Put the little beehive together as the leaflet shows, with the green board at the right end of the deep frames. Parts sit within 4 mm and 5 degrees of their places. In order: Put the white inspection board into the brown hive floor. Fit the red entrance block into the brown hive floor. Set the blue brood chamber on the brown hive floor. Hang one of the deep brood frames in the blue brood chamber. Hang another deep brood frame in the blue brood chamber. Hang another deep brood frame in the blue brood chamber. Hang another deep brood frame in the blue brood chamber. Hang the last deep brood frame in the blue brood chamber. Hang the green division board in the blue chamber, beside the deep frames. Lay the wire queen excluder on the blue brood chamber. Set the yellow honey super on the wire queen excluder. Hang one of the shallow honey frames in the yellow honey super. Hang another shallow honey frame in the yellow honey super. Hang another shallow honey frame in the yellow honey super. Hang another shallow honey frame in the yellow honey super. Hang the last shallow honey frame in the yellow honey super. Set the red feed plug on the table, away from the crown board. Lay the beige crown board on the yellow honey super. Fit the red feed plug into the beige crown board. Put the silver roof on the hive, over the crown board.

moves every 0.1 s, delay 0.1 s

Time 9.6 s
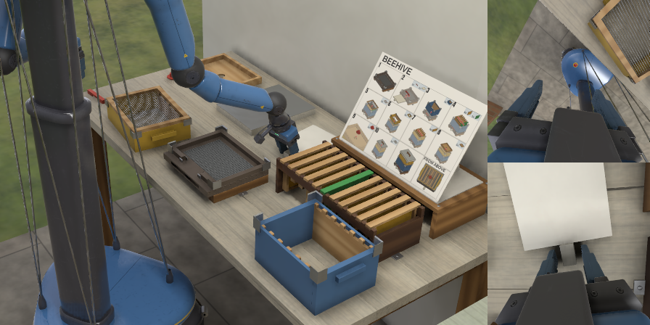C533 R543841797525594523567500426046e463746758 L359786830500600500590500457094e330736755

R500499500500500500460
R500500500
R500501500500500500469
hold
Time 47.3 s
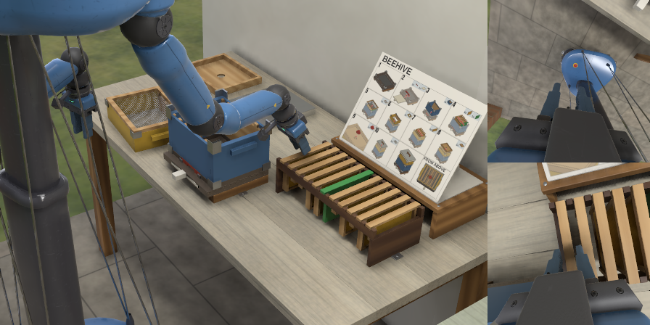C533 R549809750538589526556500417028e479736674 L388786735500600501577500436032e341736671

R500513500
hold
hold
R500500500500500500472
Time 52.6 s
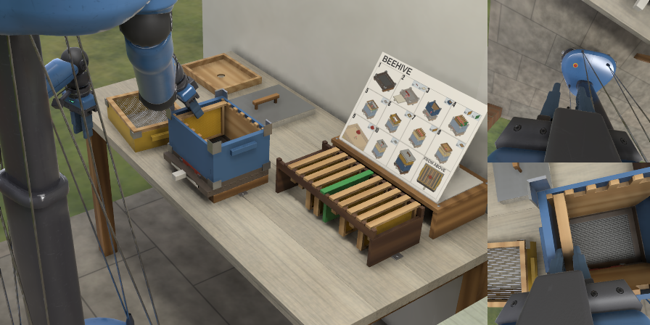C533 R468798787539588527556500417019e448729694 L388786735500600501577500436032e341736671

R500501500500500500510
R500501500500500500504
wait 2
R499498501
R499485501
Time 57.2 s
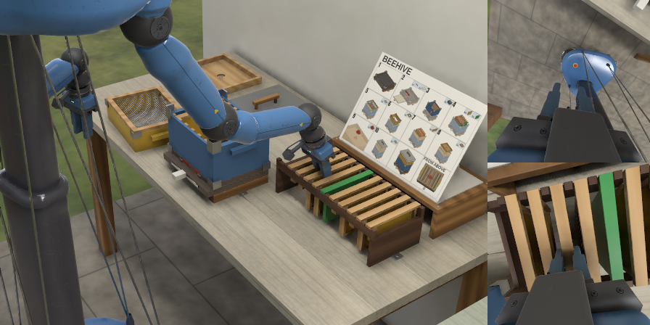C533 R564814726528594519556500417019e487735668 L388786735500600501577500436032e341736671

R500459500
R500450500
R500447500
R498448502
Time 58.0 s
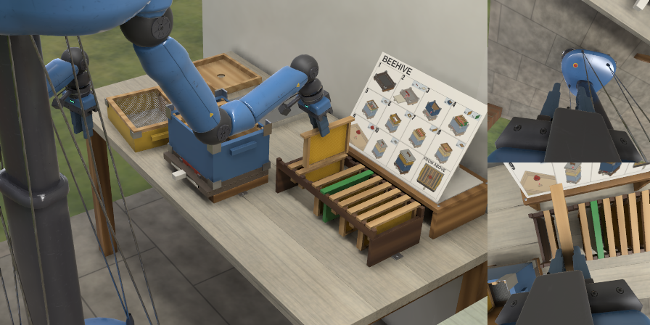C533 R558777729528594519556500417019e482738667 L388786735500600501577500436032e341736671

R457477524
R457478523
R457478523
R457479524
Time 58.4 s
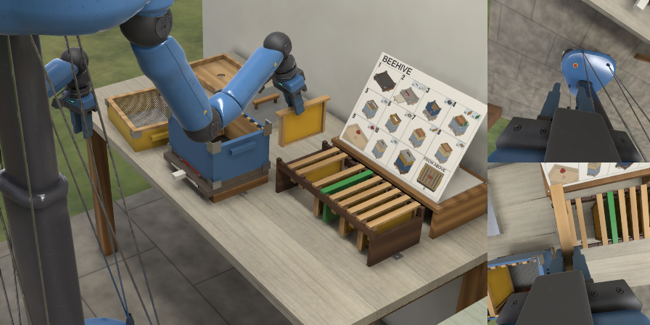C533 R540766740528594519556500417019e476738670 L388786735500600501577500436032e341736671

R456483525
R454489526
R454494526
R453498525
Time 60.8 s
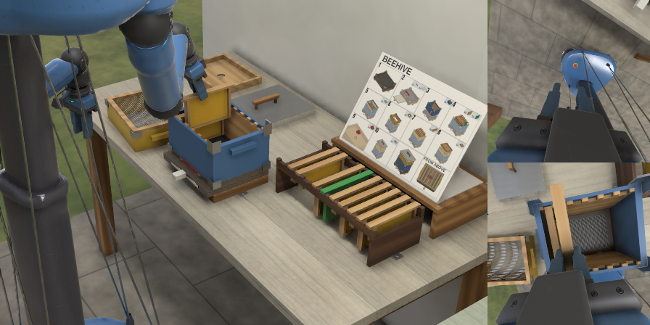C533 R472780779529594519556499417019e452733689 L388786735500600501577500436032e341736671

R500531500
R500522500
R500516500
R500513499
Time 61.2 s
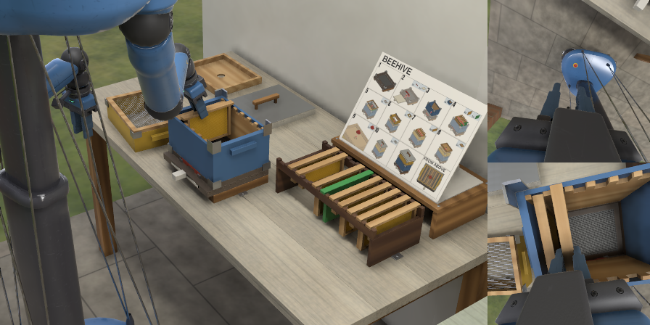C533 R472795779529594519556499417019e452733688 L388786735500600501577500436032e341736671

R500507500
hold
hold
hold
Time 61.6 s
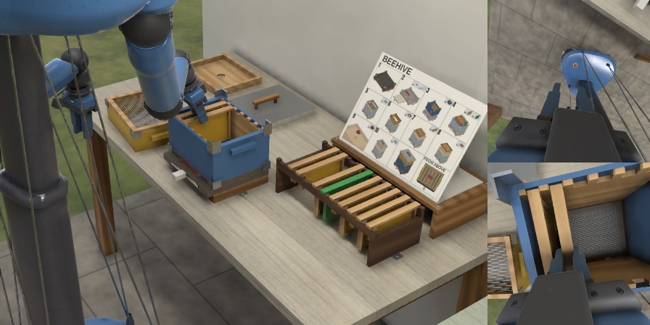C533 R472798779528594519556500417019e452733689 L388786735500600501577500436032e341736671

R500501500500500500510
R500501500500500500508
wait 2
R500500500
hold
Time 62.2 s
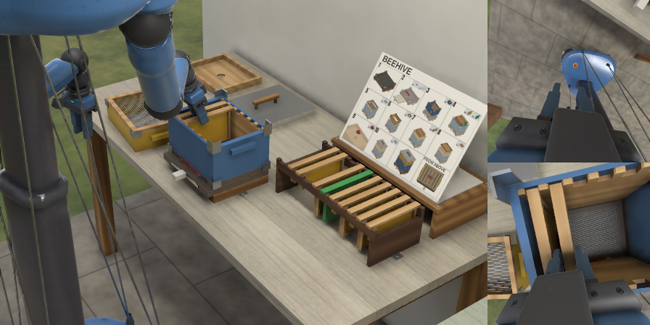C533 R471799779528594519556500417027e452733689 L388786735500600501577500436032e341736671

R500492499
R500478500
R509471494
R526474485501500499500
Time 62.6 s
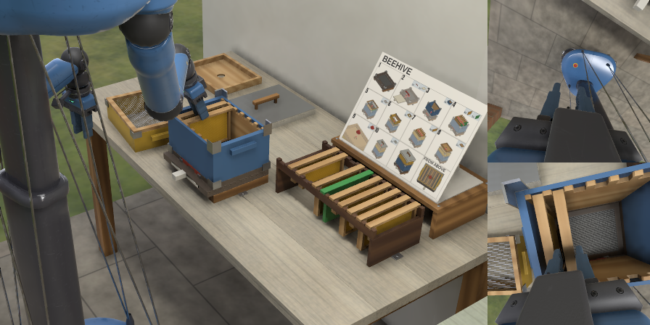C533 R472792779528594519557500417027e452733688 L388786735500600501577500436032e341736671

R540483477
R548492472501500498500
R550497471
R549497472501500498500
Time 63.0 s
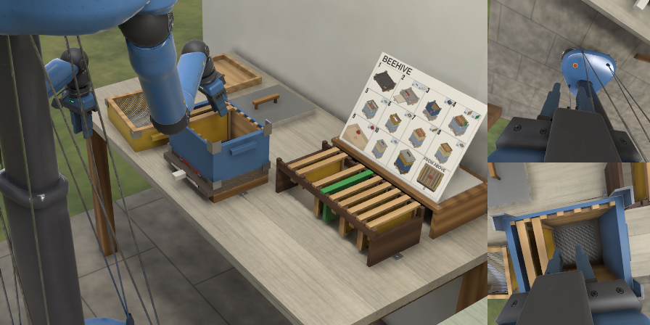C533 R489786768530593521557500418027e457738679 L388786735500600501577500436032e341736671

R549496472
R548497472501500498500
R549497472
R549498471501501498500
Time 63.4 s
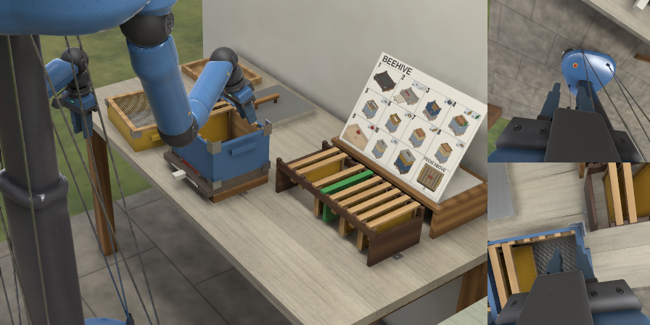C533 R511785755532592523557500418027e462742670 L388786735500600501577500436032e341736671

R549501472501501498500
R547507472501500498500
R547512473
R546516473501500498500
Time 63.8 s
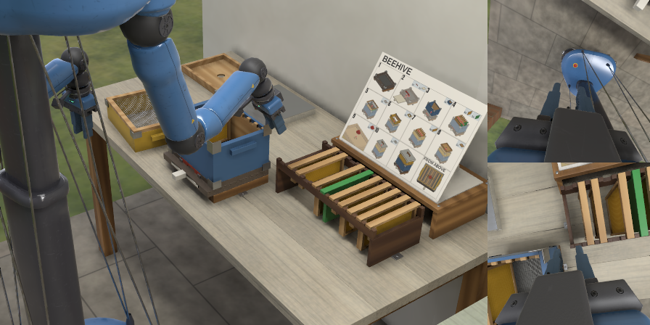C533 R532786742534591524557501418027e467743663 L388786735500600501577500436032e341736671

R546517473
R545518473501500498500
R546517474
R545518474501501498500
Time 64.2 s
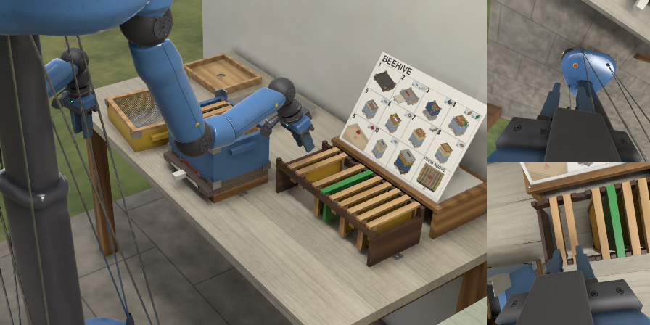C533 R552794730536590525557500418027e472743660 L388786735500600501577500436032e341736671

R542516476501501498500
R535513479
R523509485500500499500
R510504494
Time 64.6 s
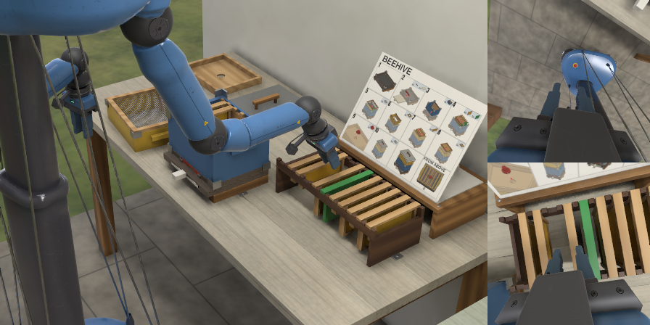C533 R569801720538589526556500417027e481740660 L388786735500600501577500436032e341736671

hold
hold
hold
hold
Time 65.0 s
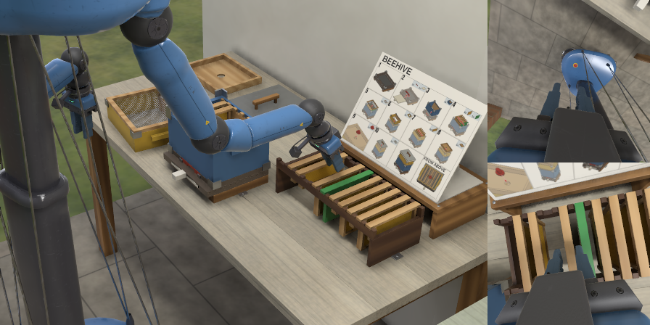C533 R570801719538589526556500417027e482740660 L388786735500600501577500436032e341736671

R500513500
R501525500
R501528500
R500524500
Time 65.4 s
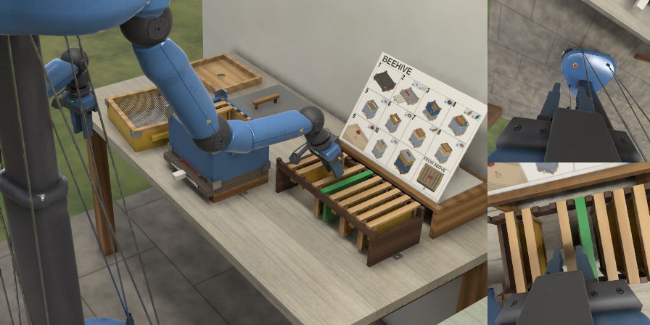C533 R570808719538589526556500417027e483739660 L388786735500600501577500436032e341736671

R499514500
hold
hold
R499499499500500500473
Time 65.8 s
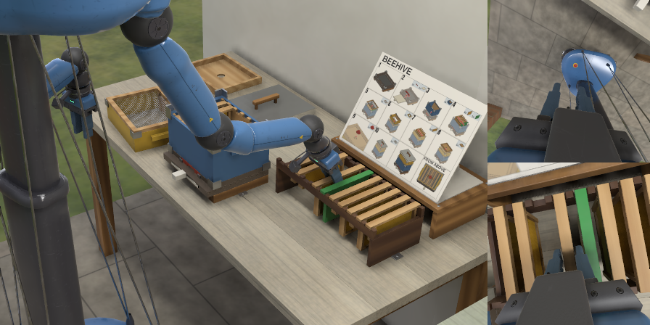C533 R570814719538589526556500417027e484738661 L388786735500600501577500436032e341736671

hold
R500500500
hold
hold
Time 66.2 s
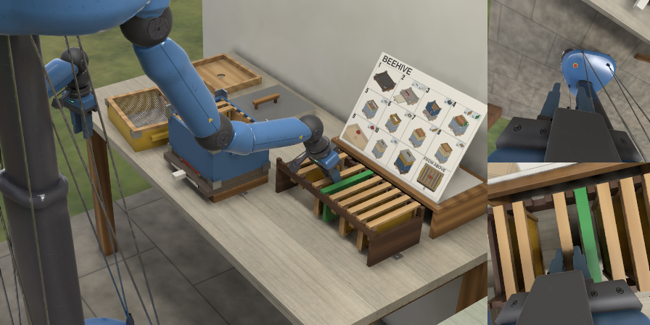C533 R570814719538589526556500417019e484738661 L388786735500600501577500436032e341736671

hold
R500497500
R501486500
R501471501
R500458500
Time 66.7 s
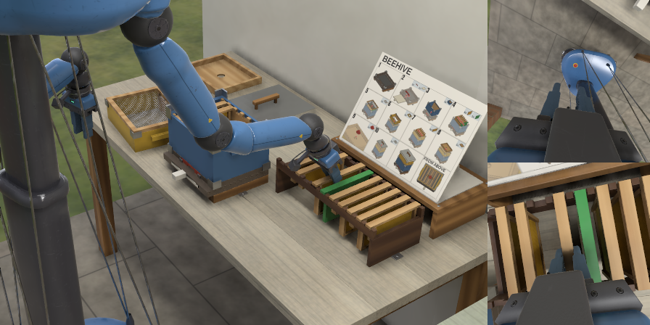C533 R570811719538589526556500417019e484739661 L388786735500600501577500436032e341736671

R499451500
R500448500
R498449502
R487456508
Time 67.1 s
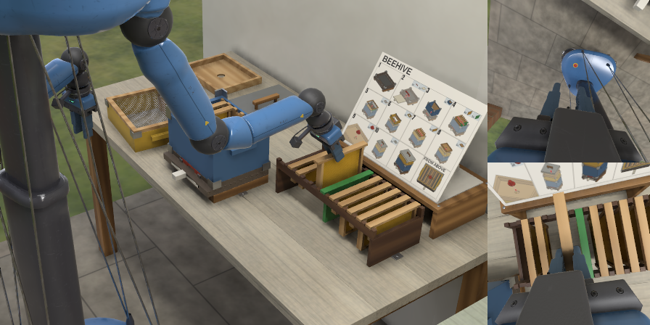C533 R570791719538589526556500417019e482740659 L388786735500600501577500436032e341736671

R473464516
R462473521
R457479523
R456481524
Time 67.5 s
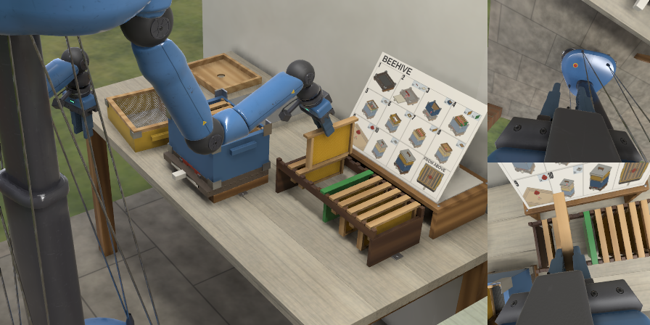C533 R560774725538589526556500417019e478741661 L388786735500600501577500436032e341736671

R456481525
R456481525
R457482524
R456482524
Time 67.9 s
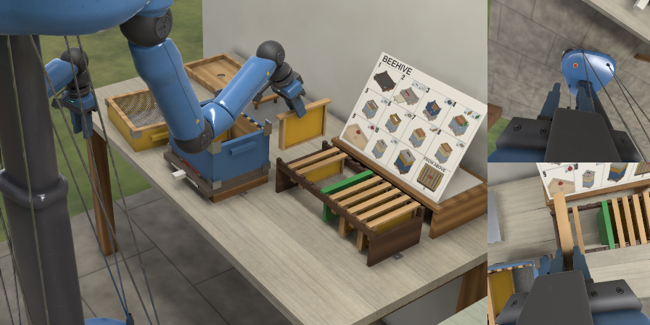C533 R541766736538589526556500417019e471742663 L388786735500600501577500436032e341736671

R456483525
R455487525
R454492525
R454496525
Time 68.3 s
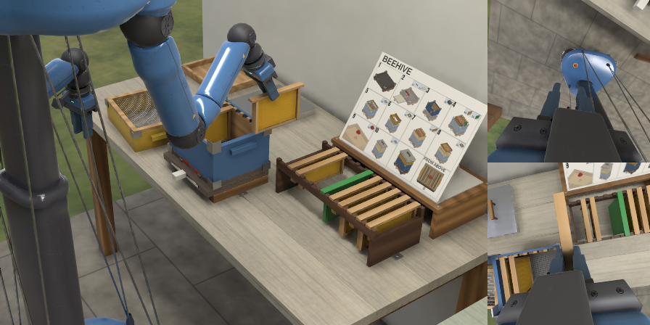C533 R522759747538589526556500417019e466742668 L388786735500600501577500436032e341736671

R454500525
R454504525
R454507525
R454511525
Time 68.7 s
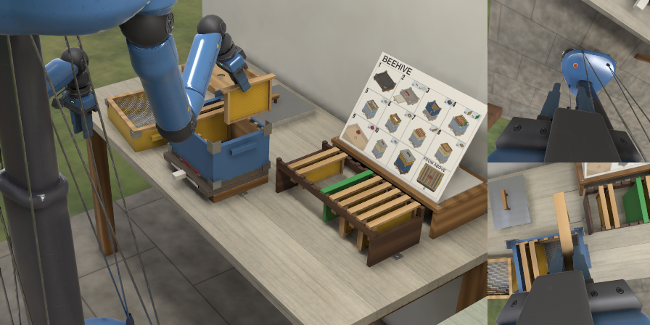C533 R501759759538589526556500417019e460740674 L388786735500600501577500436032e341736671

R456512524
R462511520
R470508515
R484504509
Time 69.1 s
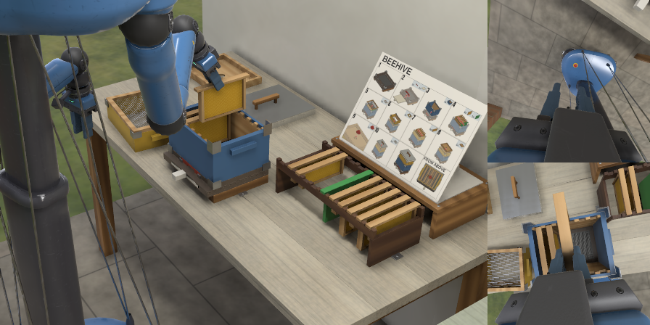C533 R483764770538589525556499417019e454738679 L388786735500600501577500436032e341736671

R495501502
hold
hold
hold
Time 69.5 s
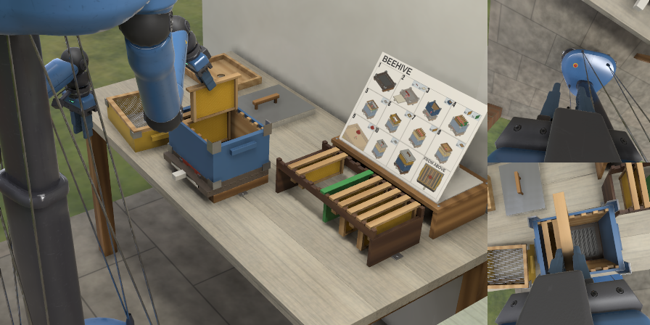C533 R478765772538589526556500417019e452738681 L388786735500600501577500436032e341736671

hold
R499512501500500499500
R499525500
R499536499501500499500
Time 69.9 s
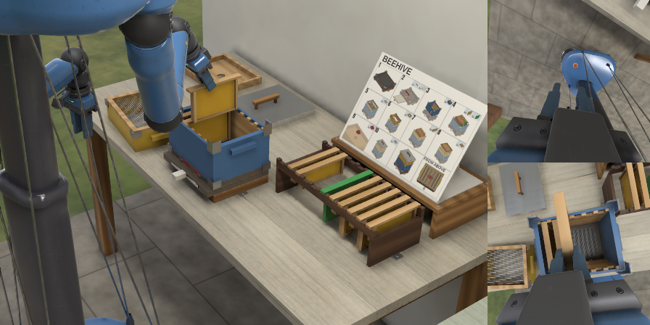C533 R478767772538589526556500417019e452738680 L388786735500600501577500436032e341736671

R500542500
R500544500
R500540499
R500531499
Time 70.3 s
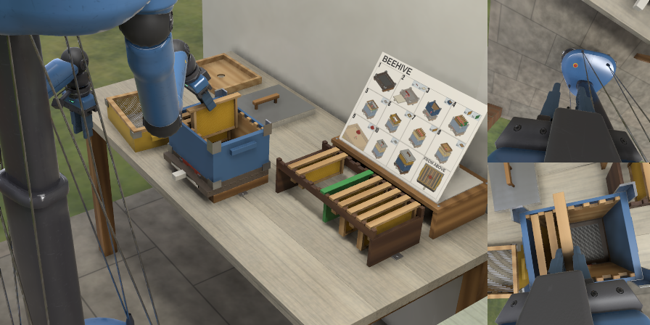C533 R478785772539588526556500417019e452739677 L388786735500600501577500436032e341736671

R500522500
R499516500
R499513500
R500507500
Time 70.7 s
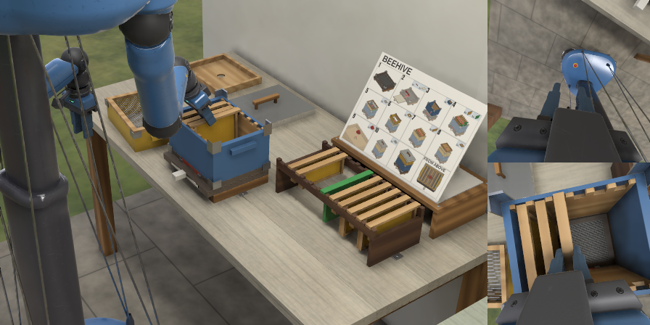C533 R478796772539588526556500417019e452740677 L388786735500600501577500436032e341736671

hold
R500501499
hold
R500501499500499500510
R500501500500499500508
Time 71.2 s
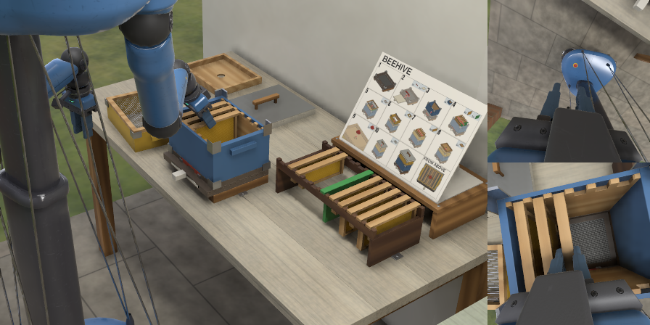C533 R478798772539588527556500417019e452740677 L388786735500600501577500436032e341736671

hold
hold
hold
R500500500
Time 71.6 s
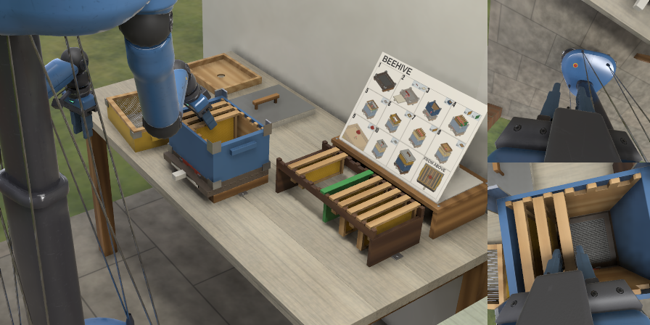C533 R478798772539588527557500418027e452740677 L388786735500600501577500436032e341736671

R500497500
R500485500
R503473498
R516474489
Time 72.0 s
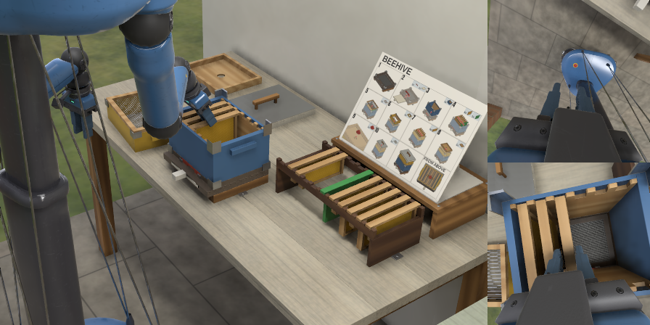C533 R478794772539588527557500418027e452740676 L388786735500600501577500436032e341736671

R531482479
R540493473
R543500471
R544503470
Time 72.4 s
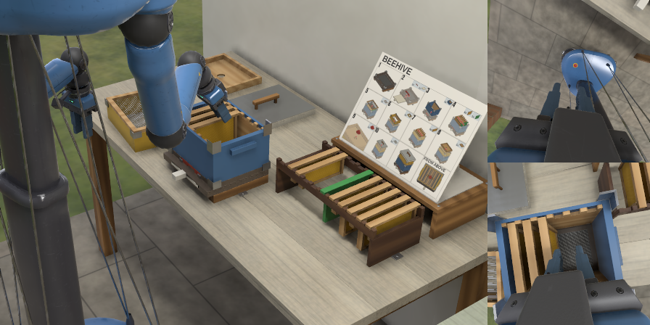C533 R492787762539588527557500418027e455743669 L388786735500600501577500436032e341736671

R544502471
R543502471
R543503471
R543504471500501500500
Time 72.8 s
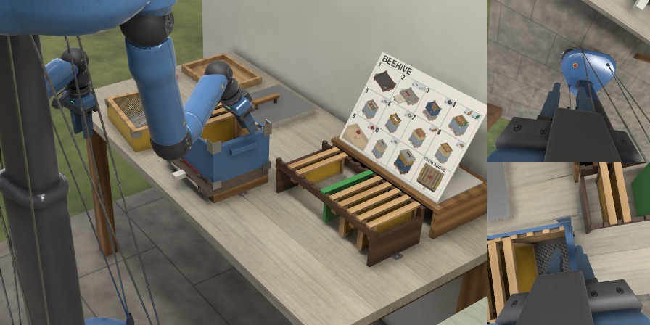C533 R511789749538588527557500418027e458745660 L388786735500600501577500436032e341736671

R543504471
R543506471
R543507471
R542507471
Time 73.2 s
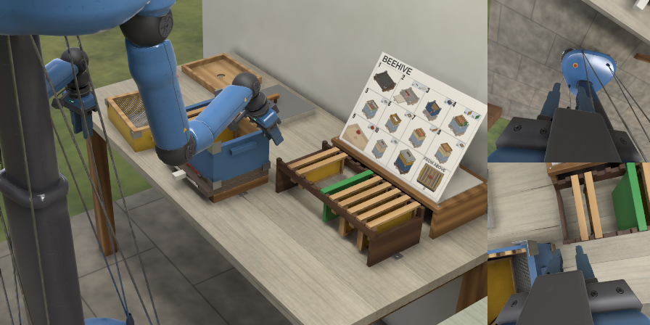C533 R530791736538588527557501418027e461746655 L388786735500600501577500436032e341736671

R542507471
R543507471
R543508471
R543507471
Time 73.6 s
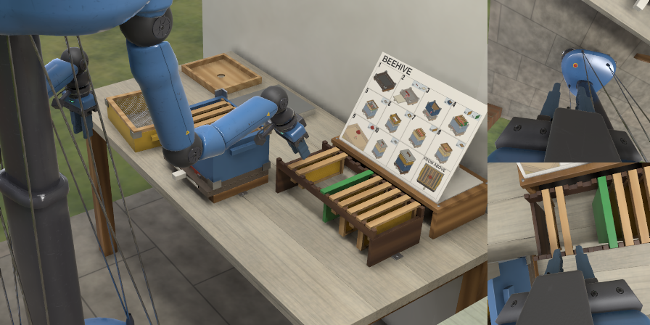C533 R548795723538588527557501418027e466746653 L388786735500600501577500436032e341736671

R543507471
R542507470499500500500
R543507471
R543507471
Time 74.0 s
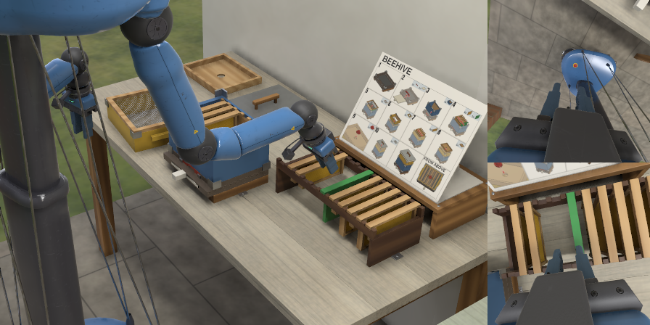C533 R567798709538589526557500418027e474744653 L388786735500600501577500436032e341736671

R541507472
R536506475
R528504481
R515501489
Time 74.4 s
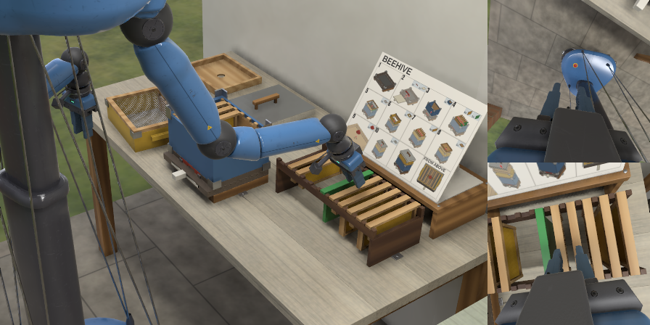C533 R584801697538589526557500418027e486739653 L388786735500600501577500436032e341736671

hold
hold
hold
R500500500
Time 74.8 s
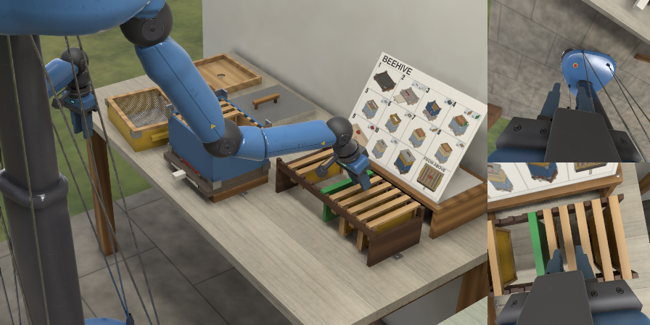C533 R586801696538589526557500418027e489738653 L388786735500600501577500436032e341736671

hold
R501507500
R501519501
R501526501
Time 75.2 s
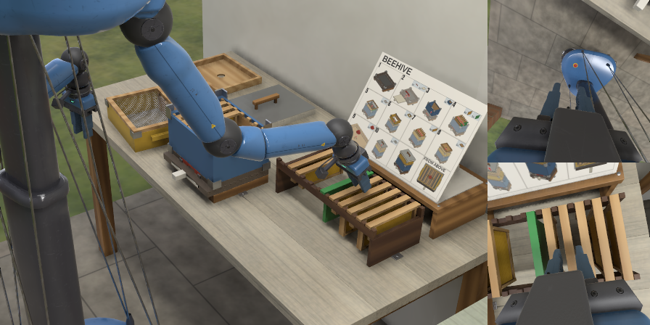C533 R586804696538589526557500418027e490738653 L388786735500600501577500436032e341736671

R500527501
R500519500
hold
R500501500
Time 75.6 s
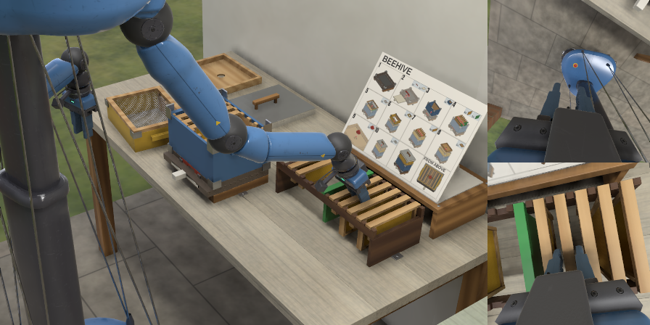C533 R587814696538589526557500418027e493736654 L388786735500600501577500436032e341736671

R499500500500501500473
hold
R500499500500500500500
hold
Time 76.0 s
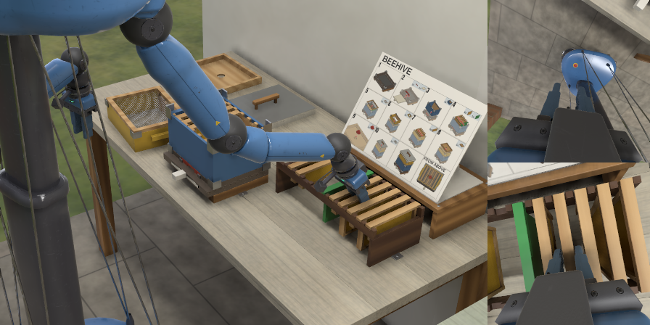C533 R586814696539589526556500417019e493736654 L388786735500600501577500436032e341736671

hold
hold
R500497500
R500485500
R500471500
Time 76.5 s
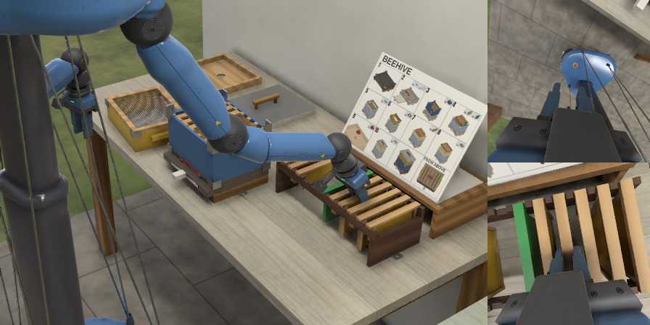C533 R587813696538589526556500417019e493736654 L388786735500600501577500436032e341736671

R500459500
R500451500
R500448500
R498449502
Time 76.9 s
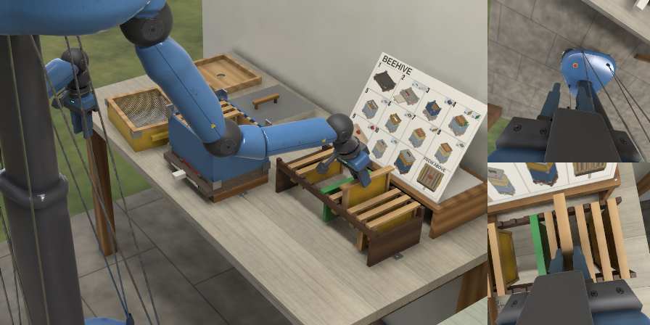C533 R587796696539589526556500417019e489738653 L388786735500600501577500436032e341736671

R485457511
R471468520
R461478526
R456484528
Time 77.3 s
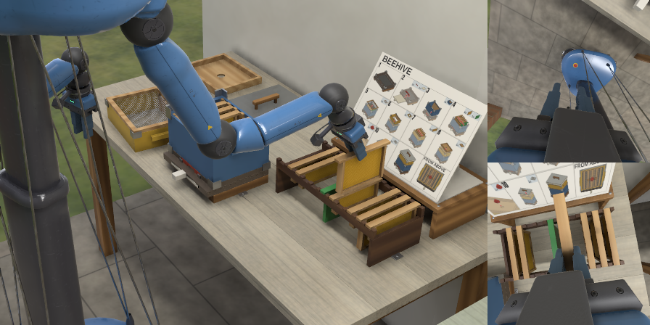C533 R580778700539589526556500417019e485740654 L388786735500600501577500436032e341736671

R454486529
R454487529
R455487529
R455488530
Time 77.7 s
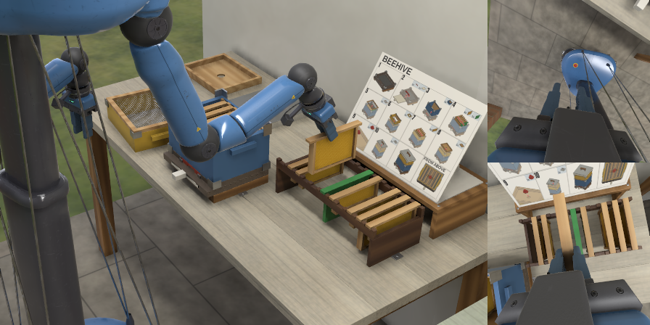C533 R561771713539588526556499417019e475743655 L388786735500600501577500436032e341736671

R455488530
R455487529
R455486529
R455487529
